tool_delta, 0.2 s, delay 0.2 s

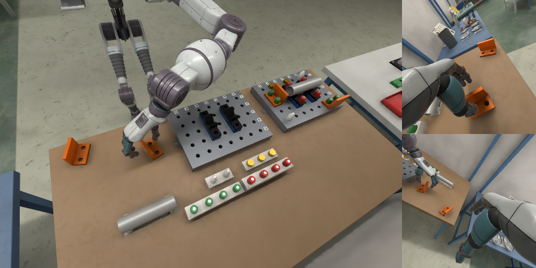R -575 359 439, 0 100 0, 38 0 -92, 119, tips 21 -14 152, 30 130 154, 6 130 155. L -154 595 315, 0 100 0, 75 0 66, 66, tips 22 -15 153, 34 -101 155, 9 -102 155. Base. Camera 674, 7 85 52, 100 -9 0

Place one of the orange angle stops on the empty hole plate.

R500500500t500500500 L500500514500500500478t500488500i500513500m500513500 B500500500
